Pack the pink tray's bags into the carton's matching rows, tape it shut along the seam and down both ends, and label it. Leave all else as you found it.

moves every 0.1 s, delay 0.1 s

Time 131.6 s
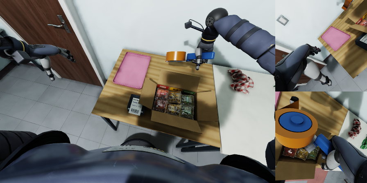C560 R571610353476574437546566560000t491521622i519532585m506529582r492526579l481528575e604555295 L414589331500600500455500411096t515512623i521395624m504394625r487393621l472396602e357549244 E507560

R512496491501483509500t500504500
R512496491502483509500
R513496491503482508500
R513497490504481507500m500499493r500499492l502500497
R512497489505481506500r500498491
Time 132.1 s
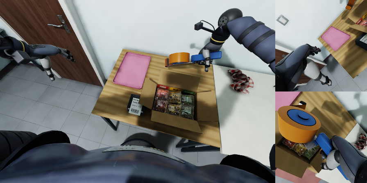C560 R578608348487572432514569571000t492521622i519532584m506529579r492525575l481528573e610556289 L414589331500600500455500411096t515512623i521395624m504394625r487393621l472396602e357549244 E507560

R513497489506482505500t499503500
R513497489506482505500e514496485
R512498489506482505500
R512498489506482505500
R513498489506481504500
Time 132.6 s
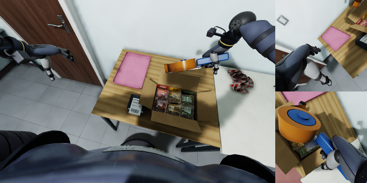C560 R585608342504578437484563576000t491520622i519532584m506529578r492524574l481528573e617556281 L414589331500600500455500411096t515512623i521395624m504394625r487393621l472396602e357549244 E507560

R513498489506481503500
R512499489506482502500
R510500490505483501500
R506500493503489500500
R502499497
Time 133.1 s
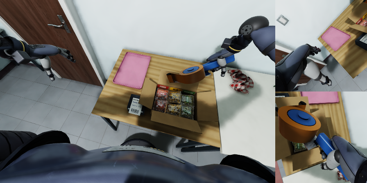C560 R592608337522583449459555572000t491519622i519532584m506529578r492524574l481528573e622556273 L414589331500600500455500411096t515512623i521395624m504394625r487393621l472396602e357549244 E507560

hold
hold
hold
R499498500499500502500
R499498499
